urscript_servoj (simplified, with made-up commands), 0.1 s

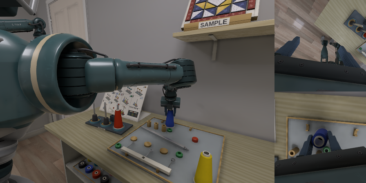R joints 89 59 -108 67 -90 50 17, 594 -476 893, 38 -4 -92, -12 -99 0, 40. L joints 136 41 -119 72 -59 104 -154, 494 308 1231, 0 0 -100, 0 -100 0, 110. Torso joints 412. Base. Camera -224 -430 1217, 96 20 -22, 20 -98 -1
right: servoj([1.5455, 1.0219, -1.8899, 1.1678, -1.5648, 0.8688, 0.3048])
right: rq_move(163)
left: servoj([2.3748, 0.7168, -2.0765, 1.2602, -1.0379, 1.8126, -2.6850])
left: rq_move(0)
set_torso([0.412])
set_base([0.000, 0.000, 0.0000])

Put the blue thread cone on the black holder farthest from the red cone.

right: servoj([1.5591, 1.0304, -1.8882, 1.1833, -1.5708, 0.8824, 0.3119])
right: rq_move(176)
left: servoj([2.3754, 0.7179, -2.0765, 1.2615, -1.0380, 1.8126, -2.6846])
